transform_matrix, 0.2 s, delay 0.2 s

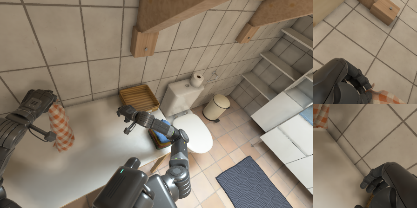R 484 -168 193, 27 1 -96, 90 34 26, 32, tips 15 23 124, 21 71 126, 4 71 125, -13 72 122, -28 74 109. L 533 138 414, 58 -16 -80, -57 62 -54, 0, tips 15 -42 123, 21 -56 125, 4 -54 125, -13 -51 122, -27 -52 109. Base. Camera 32 69 994, 45 -46 -76, -48 -85 23
right matrix: -0.332 0.903 0.273 0.484 0.940 0.342 0.012 -0.168 -0.082 0.261 -0.962 0.193; gripper: 0.032; thumb: 0.015 0.023 0.124; index: 0.021 0.071 0.126; middle: 0.004 0.071 0.125; ring: -0.013 0.072 0.122; little: -0.028 0.074 0.109
left matrix: -0.581 -0.567 0.583 0.533 -0.767 0.621 -0.160 0.138 -0.272 -0.540 -0.797 0.414; gripper: 0.000; thumb: 0.015 -0.042 0.123; index: 0.021 -0.056 0.125; middle: 0.004 -0.054 0.125; ring: -0.013 -0.051 0.122; little: -0.027 -0.052 0.109
base: 0.000 0.000 0.000

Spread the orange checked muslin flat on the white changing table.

right matrix: -0.332 0.903 0.274 0.484 0.940 0.342 0.012 -0.168 -0.083 0.261 -0.962 0.192; little: -0.027 0.073 0.109
left matrix: -0.512 -0.566 0.646 0.516 -0.825 0.532 -0.189 0.127 -0.237 -0.630 -0.740 0.459; thumb: 0.016 -0.045 0.122; index: 0.021 -0.054 0.125
